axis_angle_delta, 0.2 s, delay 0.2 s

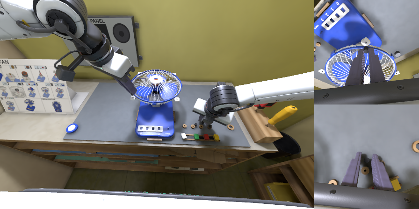R 441 -220 41, 32 -19 -93, -50 -87 0, 24. L 453 116 219, 33 -19 -93, 50 86 0, 11. Camera 148 3 490, 65 3 -76, 4 -100 0

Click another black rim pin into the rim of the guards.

right position: 0.0 -0.1 -0.2; rotation: 0.24 -0.97 0.10 0.1; gripper: 0.0
left position: 0.0 0.0 0.0; gripper: 0.0
